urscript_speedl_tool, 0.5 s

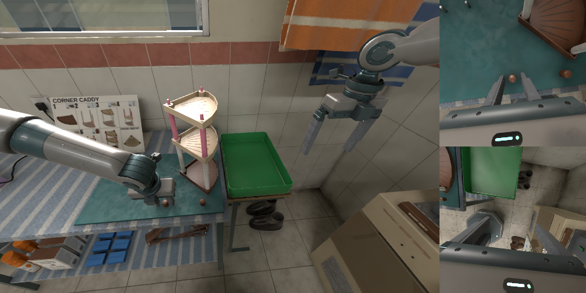R 330 316 367, 0 100 0, 100 0 9, 128. L -210 553 324, -2 97 24, 100 0 8, 45. Base. Camera 583, 0 64 76, 100 0 0

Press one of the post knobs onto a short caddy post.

speedl(in_tool([0.000, 0.000, 0.000, 0.00, 0.00, 0.00]), a=5) # right
rq_move(0) # right
speedl(in_tool([0.000, 0.000, 0.001, 0.00, 0.00, 0.00]), a=5) # left
rq_move(255) # left
set_base([0.000, 0.000, 0.000])
